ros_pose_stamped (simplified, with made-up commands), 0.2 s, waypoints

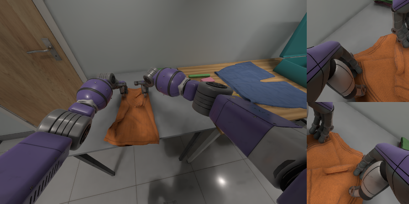R 700 -58 802, -6 9 -99, 100 6 -5, 24, tips 15 27 125, 21 67 125, 4 67 125, -13 67 122. L 728 72 799, -2 -9 -100, -98 22 0, 25, tips 15 -27 124, 21 -67 125, 5 -67 125, -13 -67 122. Base. Head -11 47. Camera 173 -16 1284, 67 -14 -73, -20 -98 0
right_pose: {position: {x: 0.6999, y: -0.0584, z: 0.8016}, orientation: {x: -0.687, y: -0.724, z: -0.015, w: 0.053}}
right_gripper: {position: 0.0244}
right_thumb: {thumb_x: 0.0154, thumb_y: 0.0274, thumb_z: 0.1246}
right_index: {index_x: 0.0209, index_y: 0.0668, index_z: 0.1254}
right_middle: {middle_x: 0.0038, middle_y: 0.0667, middle_z: 0.1248}
right_ring: {ring_x: -0.0126, ring_y: 0.0670, ring_z: 0.1217}
left_pose: {position: {x: 0.7279, y: 0.0723, z: 0.7994}, orientation: {x: 0.623, y: -0.781, z: 0.028, w: 0.034}}
left_gripper: {position: 0.0254}
left_thumb: {thumb_x: 0.0147, thumb_y: -0.0267, thumb_z: 0.1241}
left_index: {index_x: 0.0211, index_y: -0.0671, index_z: 0.1254}
left_middle: {middle_x: 0.0045, middle_y: -0.0670, middle_z: 0.1255}
left_ring: {ring_x: -0.0125, ring_y: -0.0673, ring_z: 0.1218}
base: {forward: 0.0000, left: 0.0000, turn_left: 0.000}
head: {pan: -0.200, tilt: 0.821}

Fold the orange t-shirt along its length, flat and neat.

right_pose: {position: {x: 0.7000, y: -0.0586, z: 0.8014}, orientation: {x: -0.687, y: -0.724, z: -0.015, w: 0.053}}
right_gripper: {position: 0.0246}
right_thumb: {thumb_x: 0.0155, thumb_y: 0.0272, thumb_z: 0.1246}
right_index: {index_x: 0.0210, index_y: 0.0669, index_z: 0.1255}
right_middle: {middle_x: 0.0038, middle_y: 0.0674, middle_z: 0.1250}
right_ring: {ring_x: -0.0126, ring_y: 0.0677, ring_z: 0.1217}
left_gripper: {position: 0.0260}
left_thumb: {thumb_x: 0.0146, thumb_y: -0.0266, thumb_z: 0.1241}
left_index: {index_x: 0.0211, index_y: -0.0672, index_z: 0.1254}
left_middle: {middle_x: 0.0050, middle_y: -0.0672, middle_z: 0.1256}
left_ring: {ring_x: -0.0126, ring_y: -0.0678, ring_z: 0.1218}
base: {forward: -0.0001, left: 0.0000, turn_left: 0.000}
head: {pan: -0.197, tilt: 0.821}
